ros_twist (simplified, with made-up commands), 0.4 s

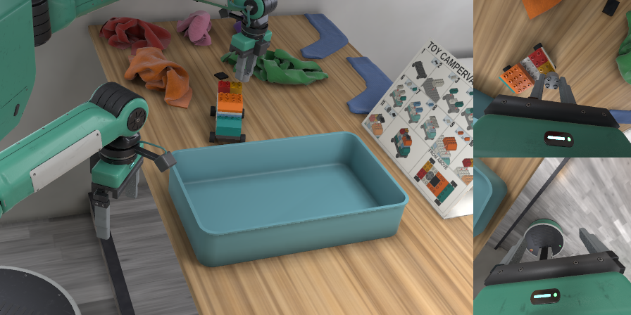R 505 -204 226, 0 0 -100, 0 -100 0, 110. L 538 546 140, -9 4 -100, 43 90 0, 30. Base. Camera 891 -1080 1025, -17 80 -57, 96 27 10

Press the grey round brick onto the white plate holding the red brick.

right_twist: {linear: {x: 0.000, y: 0.000, z: 0.000}, angular: {x: 0.00, y: 0.00, z: 0.00}}
right_gripper: {position: 0.110}
left_twist: {linear: {x: -0.035, y: -0.077, z: -0.001}, angular: {x: 0.07, y: 0.06, z: -1.33}}
left_gripper: {position: 0.000}
cmd_vel: {linear: {x: 0.000, y: 0.000}, angular: {z: 0.000}}
